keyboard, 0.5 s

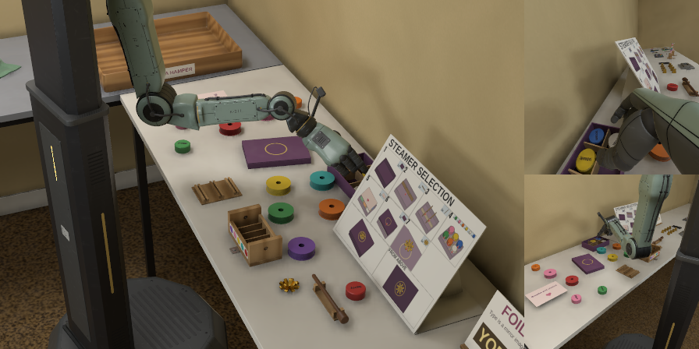R 258 1287 1990, 61 74 28, 42 0 -91, 38, tips 20 17 148, 19 95 150, 8 52 89, -13 48 79. Base. Camera 1390, 0 55 83, 100 0 0

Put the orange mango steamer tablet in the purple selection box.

> a41 f3 w110 i1 q6 l2
